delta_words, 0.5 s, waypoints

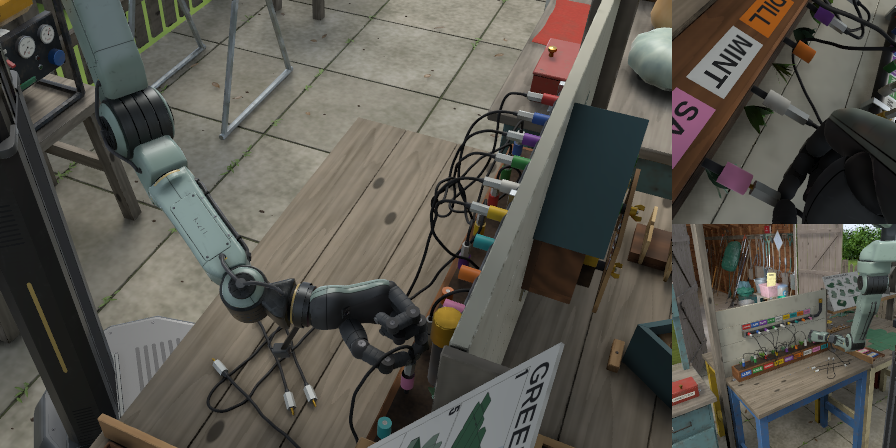R 112 814 611, 64 7 -77, 77 -9 63, 0, tips 21 44 129, 25 63 131, 8 52 85, -14 49 76. Base. Camera 980, 0 68 74, 100 0 0

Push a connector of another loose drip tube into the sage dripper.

R left 3 down 19 away 2 tipaway 0 open 1t502508496i502492496m500500500r500500499 B500500500
